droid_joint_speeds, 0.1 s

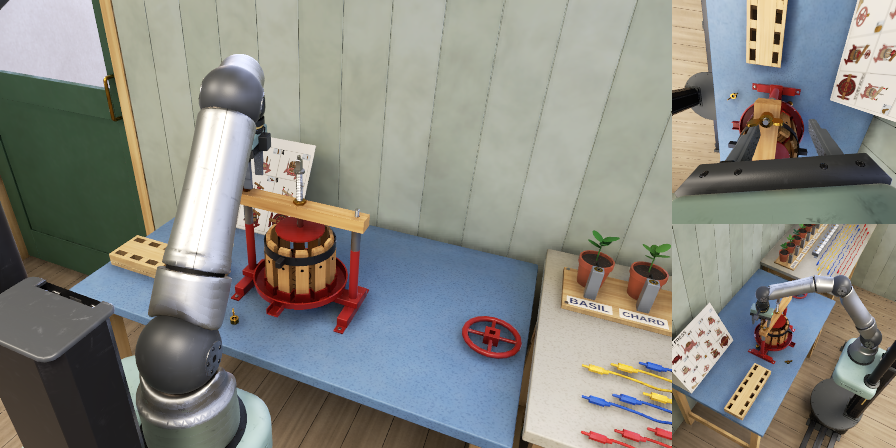R joints -8 36 23 75 -14 72 -71, 596 223 302, 1 0 -100, 98 22 1, 69. Torso joints 504. Base. Camera -347 -399 832, 79 34 -51, 40 -92 2

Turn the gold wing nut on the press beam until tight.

[-0.19, 0.14, 0.03, -0.23, -0.10, 0.14, -0.08, 0.37, 0.000, 0.000, 0.000, 0.00]
